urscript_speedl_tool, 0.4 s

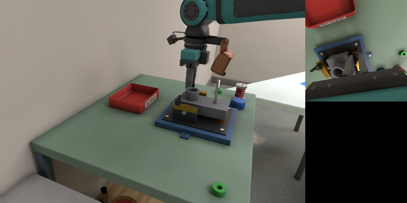R 131 256 675, 0 100 0, 45 0 89, 15. Camera 1190, 2 43 90, 100 -4 0

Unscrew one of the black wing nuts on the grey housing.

speedl(in_tool([0.000, 0.000, 0.000, 0.01, 0.00, -2.06]), a=5)
rq_move(239)
